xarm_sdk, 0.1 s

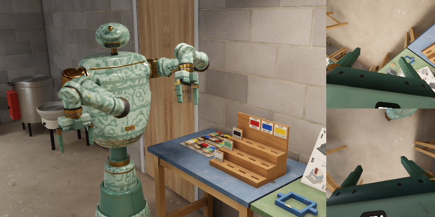R 407 -399 1159, 0 0 -100, 0 100 0, 110. L 556 46 1283, 35 -22 -91, -22 93 -30, 110. Base. Camera 1594 -861 1663, -77 57 -29, 60 80 -3
right.set_servo_cartesian([407.0, -399.5, 1159.0, 179.9, 0.0, -180.0])
right.set_gripper_position(850)
left.set_servo_cartesian([556.2, 46.1, 1283.4, -161.6, 15.9, -161.5])
left.set_gripper_position(850)
base.move(0.0, 0.0, 0.0)

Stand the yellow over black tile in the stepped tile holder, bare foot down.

right.set_servo_cartesian([407.0, -399.2, 1159.1, 180.0, 0.0, -180.0])
left.set_servo_cartesian([641.8, 181.2, 1255.0, -160.5, 20.5, -143.3])
